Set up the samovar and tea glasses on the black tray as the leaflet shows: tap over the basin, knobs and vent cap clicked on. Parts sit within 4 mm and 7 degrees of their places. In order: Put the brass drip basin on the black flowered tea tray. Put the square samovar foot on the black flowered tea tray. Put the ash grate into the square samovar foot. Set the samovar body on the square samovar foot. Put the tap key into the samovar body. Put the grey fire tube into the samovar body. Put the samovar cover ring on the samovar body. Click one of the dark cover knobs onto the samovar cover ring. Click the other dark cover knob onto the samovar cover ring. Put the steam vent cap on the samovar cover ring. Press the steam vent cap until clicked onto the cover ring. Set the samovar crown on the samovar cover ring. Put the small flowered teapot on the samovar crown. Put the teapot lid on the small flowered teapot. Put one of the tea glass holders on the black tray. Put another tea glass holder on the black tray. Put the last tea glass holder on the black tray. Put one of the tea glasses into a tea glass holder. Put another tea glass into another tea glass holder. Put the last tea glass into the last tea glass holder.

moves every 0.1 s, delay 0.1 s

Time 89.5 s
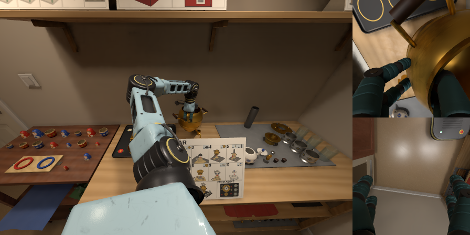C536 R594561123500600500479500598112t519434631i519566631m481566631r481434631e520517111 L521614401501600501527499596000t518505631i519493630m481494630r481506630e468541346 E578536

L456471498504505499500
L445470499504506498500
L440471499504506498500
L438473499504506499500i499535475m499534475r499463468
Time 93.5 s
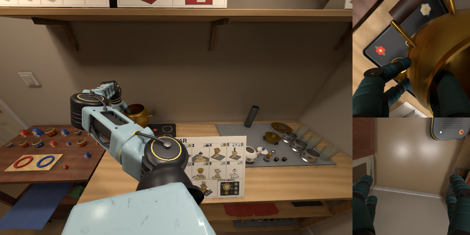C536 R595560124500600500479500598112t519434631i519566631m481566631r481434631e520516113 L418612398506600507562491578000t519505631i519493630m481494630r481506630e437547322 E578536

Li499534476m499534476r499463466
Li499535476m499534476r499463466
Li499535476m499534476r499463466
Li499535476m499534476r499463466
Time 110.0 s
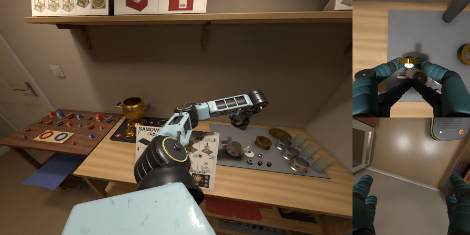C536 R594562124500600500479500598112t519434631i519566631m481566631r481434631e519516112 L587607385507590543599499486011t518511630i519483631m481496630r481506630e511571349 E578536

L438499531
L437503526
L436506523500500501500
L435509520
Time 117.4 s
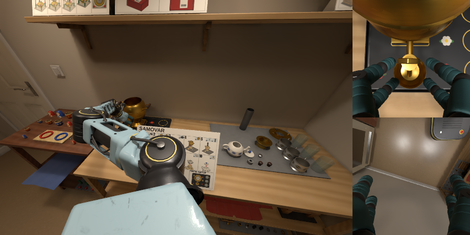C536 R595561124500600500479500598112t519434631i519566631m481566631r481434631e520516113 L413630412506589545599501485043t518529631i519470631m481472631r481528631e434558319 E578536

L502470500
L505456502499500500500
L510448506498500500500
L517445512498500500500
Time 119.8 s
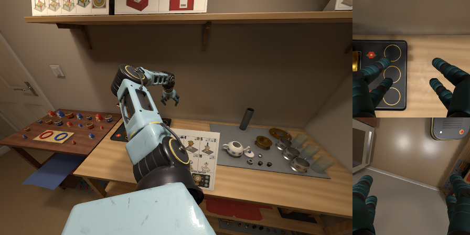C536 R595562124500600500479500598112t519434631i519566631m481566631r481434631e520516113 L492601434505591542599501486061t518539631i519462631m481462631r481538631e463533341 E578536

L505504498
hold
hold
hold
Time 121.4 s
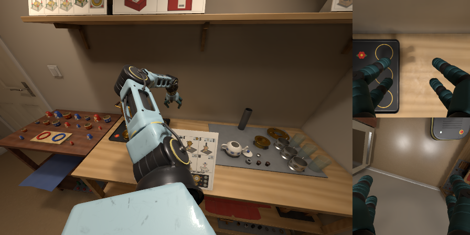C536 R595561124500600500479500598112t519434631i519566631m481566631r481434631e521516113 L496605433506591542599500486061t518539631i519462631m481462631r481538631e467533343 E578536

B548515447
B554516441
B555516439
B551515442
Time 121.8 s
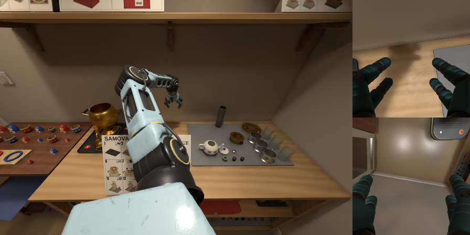C536 R595562124500600500479500598112t519434631i519566631m481566631r481434631e520516112 L496605433506591541599500486061t518539631i519462631m481462631r481538631e465533342 E578536

L498496496 B544513450
B534510462
B522506476
B509503490
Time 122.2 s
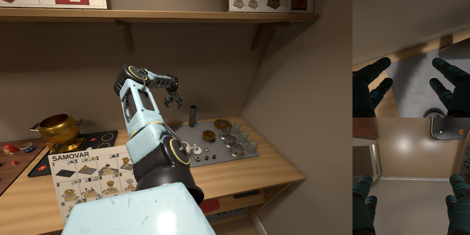C536 R594562123500600500479500598112t519434631i519566631m481566631r481434631e518516112 L495605433506591541599500486061t518539631i519462631m481462631r481538631e466533342 E578536

hold
hold
hold
hold
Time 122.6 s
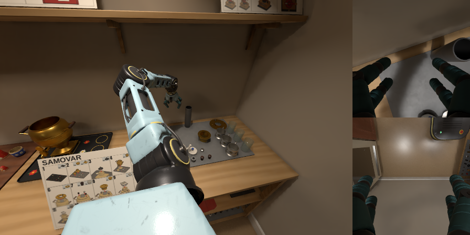C536 R594561124500600500479500598112t519434631i519566631m481566631r481434631e520516113 L495604433506591542599500486061t518539631i519462631m481462631r481538631e464533342 E578536

hold
hold
hold
hold
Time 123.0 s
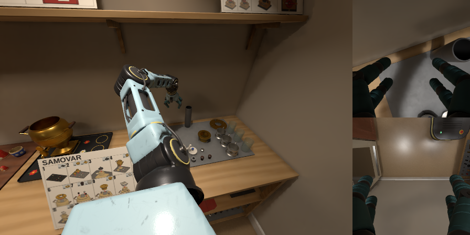C536 R595562124500600500479500598112t519434631i519566631m481566631r481434631e519516112 L495605433506591542599500486061t518539631i519462631m481462631r481538631e464533342 E578536

hold
hold
L501498500
L508493500
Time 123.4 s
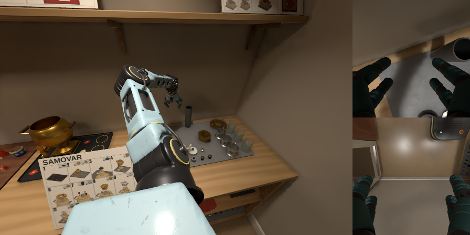C536 R595562124500600500479500598112t519434631i519566631m481566631r481434631e520516113 L496605433506591542599500486061t518539631i519462631m481462631r481538631e464533342 E578536

L517489502
L533489505
L548493508499500500500
L557497512
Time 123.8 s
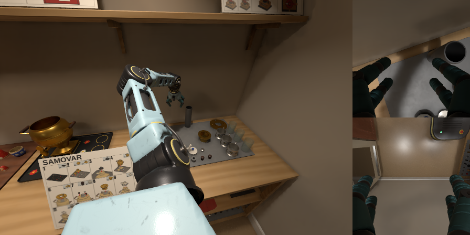C536 R595562124500600500479500598112t519434631i519566631m481566631r481434631e520516113 L499602434506591542599500486061t518539631i519462631m481462631r481538631e467534344 E578536

L558502514
L547508512
L533512509500499500500
L517510505
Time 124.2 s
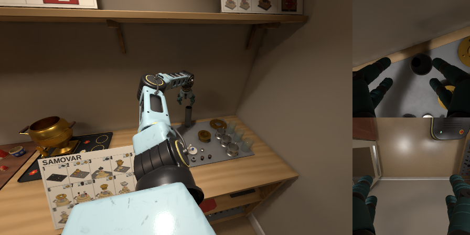C536 R595562124500600500479500598112t519434631i519566631m481566631r481434631e520516112 L518601438506591540599500486061t518539631i519462631m481462631r481539631e479544350 E578536

hold
hold
hold
hold
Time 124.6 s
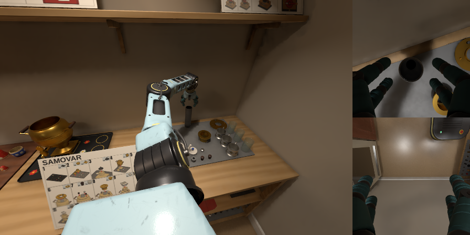C536 R595562124500600500479500598112t519434631i519566631m481566631r481434631e520516112 L524605440505592540599500487061t518539631i519462631m481462631r481539631e483550352 E578536

hold
L500507500
L499516499
L499524499
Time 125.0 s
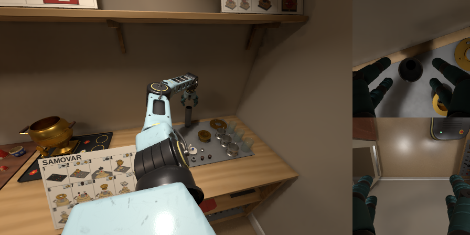C536 R595562124500600500479500598112t519434631i519566631m481566631r481434631e520516112 L524605440505591540599500486061t518539631i519462631m481462631r481539631e483550352 E578536

L499527499
L499525499500501499500
L499521499
L499512499
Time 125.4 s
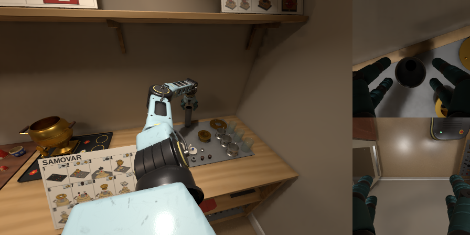C536 R595562124500600500479500598112t519434631i519566631m481566631r481434631e520516112 L524614440506591540599500486061t518539631i519462631m481462631r481539631e484553352 E578536

hold
L499501499
Lt500494500i500506500m500506500r500494500
Lt500488500i500512500m500512500r500488500
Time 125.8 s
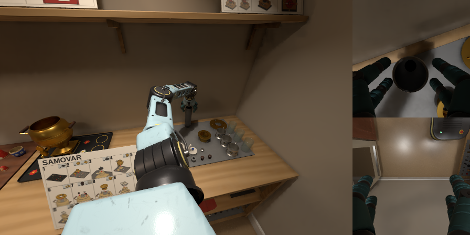C536 R595562124500600500479500598112t519434631i519566631m481566631r481434631e520516112 L524618440506591540599500486061t518539631i519462631m481462631r481539631e484554352 E578536

Lt500488500i500512500m500512500r500488500
Lt500488500i500512500m500512500r500488500
Lt500495500i500505500m500505500r500495500
Lt500496498i500507498m500506498r500494498
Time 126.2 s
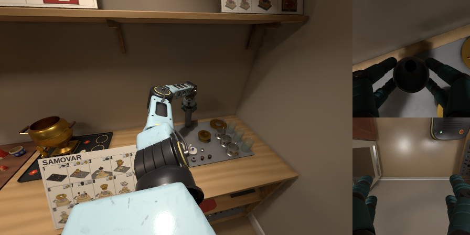C536 R595562124500600500479500598112t519434631i519566631m481566631r481434631e520516112 L524618440506591540599500486039t518527631i519472631m481472631r481528631e484554352 E578536

Lt500491497i500517495m500516495r500485496
Lt500485495i500525491m500524491r500477492
L499497499m500523492
L499490499
L499482499501500500500i500522493m500521493
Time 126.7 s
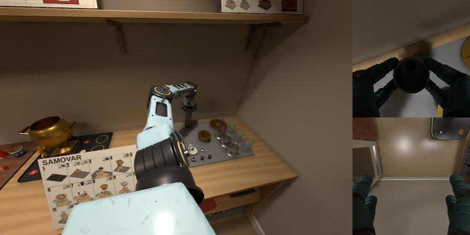C536 R595562124500600500479500598112t519434631i519566631m481566631r481434631e520516112 L524618440506591540599500485035t519526631i519474631m481475630r481526631e484554352 E578536

L499475499
L499473498
L499479498
hold
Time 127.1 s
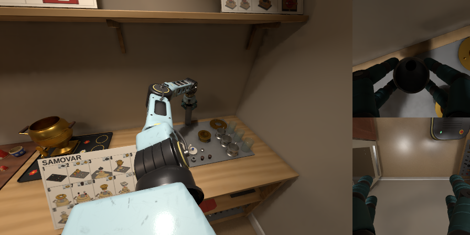C536 R595562124500600500479500598112t519434631i519566631m481566631r481434631e520516112 L524611440506591540599500485035t519525630i519474631m481475630r481526630e483551352 E578536

hold
hold
hold
L496489494
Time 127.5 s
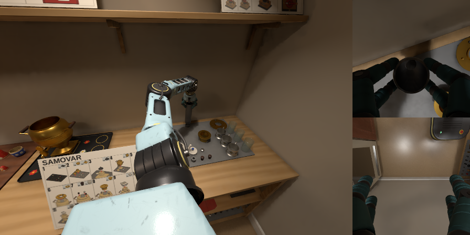C536 R595562124500600500479500598112t519434631i519566631m481566631r481434631e520516112 L524609440506591541599500485035t519525630i519474631m481475630r481526630e482550351 E578536

L491481487
L482475475500499500500
L471475465499498500500e466451479
L462476458499497500500
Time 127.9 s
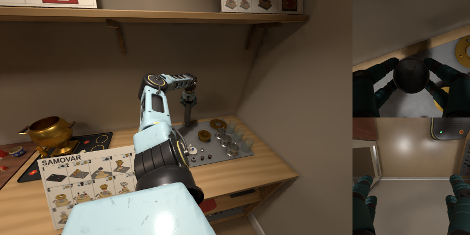C536 R595561124500600500479500598112t519434631i519566631m481566631r481434631e519516112 L521603435506591541599500486035t519525630i519474631m481475630r481526630e478542349 E578536

L458479457498497500500
L462486462498497500500
L470494471
L482499482498498500500
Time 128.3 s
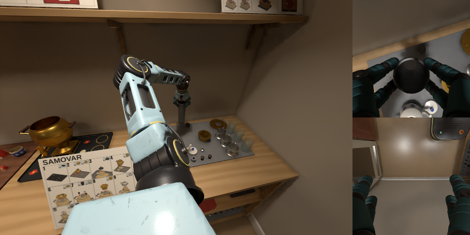C536 R595562124500600500479500598112t519434631i519566631m481566631r481434631e520516113 L509597422505591541599500489035t519525630i519474631m481475630r481526630e466526340 E578536

hold
hold
L499499498
hold
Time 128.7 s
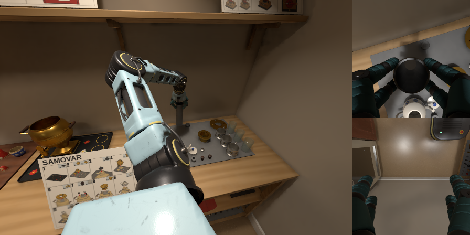C536 R595561124500600500479500598112t519434631i519566631m481566631r481434631e520516112 L506598419504592540600500490034t519525630i519474631m481475630r481526630e463523336 E578536

hold
B496500502
B486498509
B471496519
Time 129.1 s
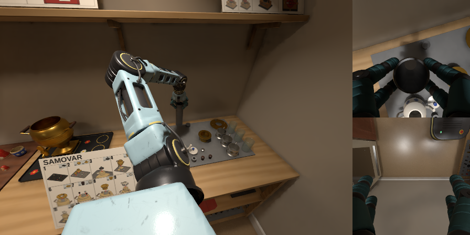C536 R594562124500600500479500598112t519434631i519566631m481566631r481434631e519516112 L505598419504592540600500490034t519525630i519474631m481475630r481526630e463523337 E578536

B458494528
B449492533
B446492535
B447492534
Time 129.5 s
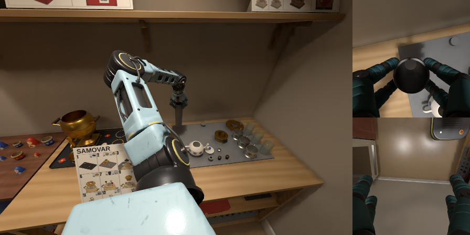C536 R594561123500600500479500598112t519434631i519566631m481566631r481434631e520516112 L505598419504592540600499490034t519525630i519474631m481475630r481526630e467523337 E578536

B454493530
B465495523
B479497513
B490500506
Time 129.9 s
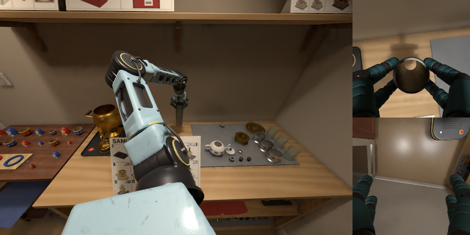C536 R595561124500600500479500598112t519434631i519566631m481566631r481434631e522516113 L506597419505592540600499490034t519525630i519474631m481475630r481526630e467524338 E578536

B488503508
B475506516
B461509524
B451511531
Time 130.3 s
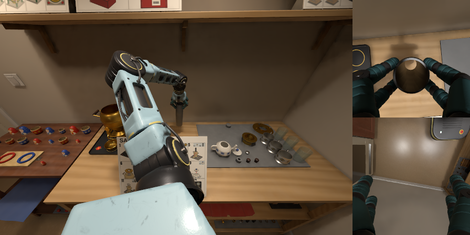C536 R594563124499600500479500598112t519434631i519566631m481566631r481434631e516516112 L505598419503592540600501490034t519525630i519474631m481475630r481526630e459523336 E578536

B445512534
B446512533
B452511530
B462508524
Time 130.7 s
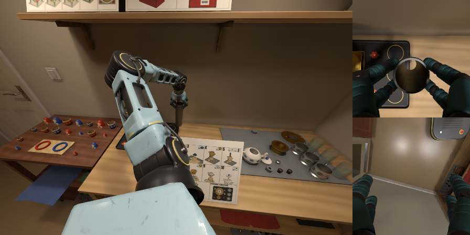C536 R595561124501600500479500598112t519434631i519566631m481566631r481434631e523516112 L506598419505592540600499490034t519525630i519474631m481475630r481526630e469523336 E578536

B476505515
hold
hold
hold
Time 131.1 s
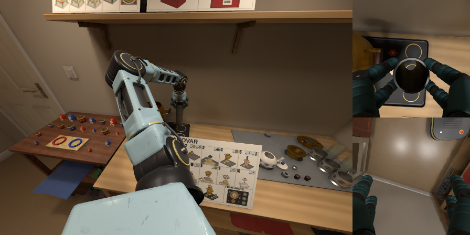C536 R595561123500600500479500598112t519434631i519566631m481566631r481434631e522516112 L507597419505592540600499490034t519525630i519474631m481475630r481526630e465523337 E578536

hold
hold
hold
hold
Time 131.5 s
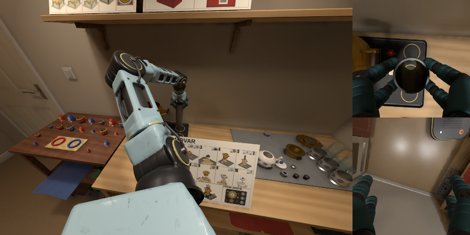C536 R595562124500600500479500598112t519434631i519566631m481566631r481434631e519516112 L505598419504592540600500490034t519525630i519474631m481475630r481526630e462523336 E578536

hold
Lt499487496i501522492m501521493r501478492
hold
Li501522492m501521493r501478492
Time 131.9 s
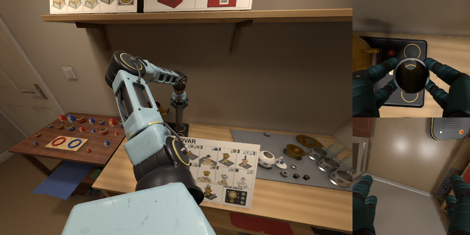C536 R595562124500600500479500598112t519434631i519566631m481566631r481434631e520516112 L506598419504592540600500490034t519525630i519475631m481475630r481526630e463523337 E578536

Li501522492m501521493r501478492
Li501522492m501521493r501478492
L499491499i501522492m501521493r501478492
L500479499i501522492m501521493r501478492
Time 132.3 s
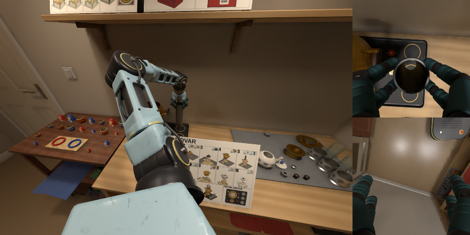C536 R595561124500600500479500598112t519434631i519566631m481566631r481434631e520516112 L506598419504592540600500490034t518525630i519475630m481475630r481525630e463523337 E578536

L499463498i501522492m501521493r501478492
L498448497i501522492m501521493r501478492
L492441492i501522492m501521493r501478492
L483438485500499500500i501522492m501521493r501478492
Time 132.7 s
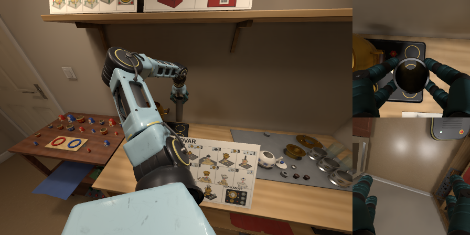C536 R595561124500600500479500598112t519434631i519566631m481566631r481434631e520516112 L505585419504592540600500490034t518525630i519475630m481475630r481525630e462521334 E578536

L473442478499498500500i501522492m501521493r501478492e478489475
L465446472499498500500i501522492m501521493r501478492e468501474
L458452472499497500500i501522492m501521493r501478492e463513477
L450457476499497500500i501522492m501521493r501478492e464522481
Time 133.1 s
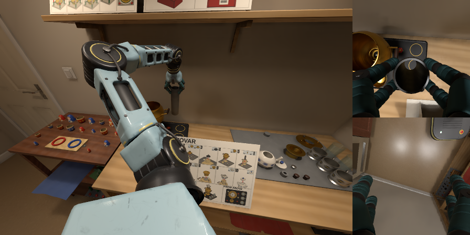C536 R595562124500600500479500598112t519434631i519566631m481566631r481434631e520516112 L498568413504592540600499492034t518525630i519475630m481475630r481525630e455517326 E578536

L444466488498496500500i501522492m501521493r501478492e471529491
L440476503498495500500i501522492m501521493r501478492e480533502
L441489519498495500500i501522492m501521493r501478492e492529512
L444500532498495500500i501522492m501521493r501478492e504520519
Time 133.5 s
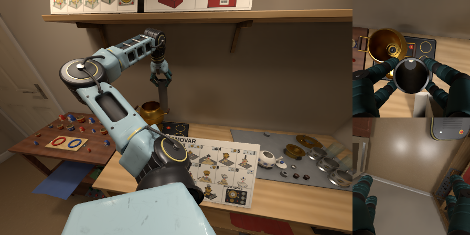C536 R595561124500600500479500598112t519434631i519566631m481566631r481434631e520516113 L478554409503592539600499496034t518525630i519475630m481475630r481525630e445526322 E578536

L449512540498496501500i501522492m501521493r501478492
L454521543499497501500i501522492m501521493r501478492
L463534538500497502500i501522492m501521493r501478492
L473547528i501521492m501521493r501478492
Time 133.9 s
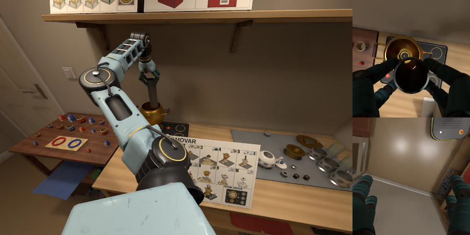C536 R595561124500600500479500598112t519434631i519566631m481566631r481434631e520516112 L461559422502593536600498501034t518525630i519475630m481475630r481525630e448532329 E578536

L484556517i501521492m501521493r501478492
L492560507501499501500i501521492m501521493r501478492
L497555501i501522492m501521493r501478492
L499546499i501521493m501521493r501478492
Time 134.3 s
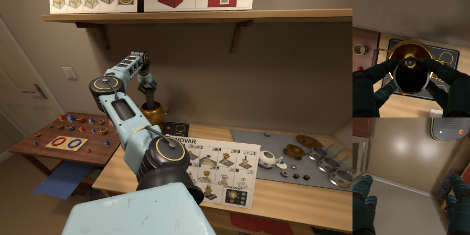C536 R595561124500600500479500598112t519434631i519566631m481566631r481434631e520516112 L455578428500593537600499502034t518525630i519475630m481475630r481525630e448539333 E578536

L500531498i501521493m501521493r501478492
L501516498i501521493m501521493r501478492
Li501521493m501521493r501478492
Li501521493m501521493r501478492
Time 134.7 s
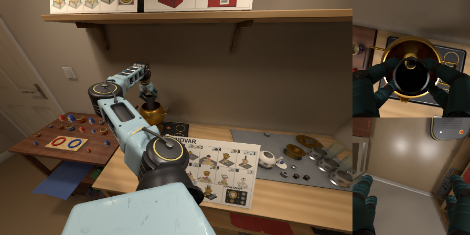C536 R595561124500600500479500598112t519434631i519566631m481566631r481434631e520516112 L455589428500593537600499503034t518525630i519475630m481475630r481525630e446543332 E578536

Li501521493m501521493r501478492
Li501521493m501521493r501478492
Li501521493m501521493r501478492
Li501521493m501521493r501478492
Li501521493m501521493r501478492
L501497499i501521493m501521493r501478492
Li501521493m501521493r501478492
Li501521493m501521493r501478492
Li501521493m501521493r501478492
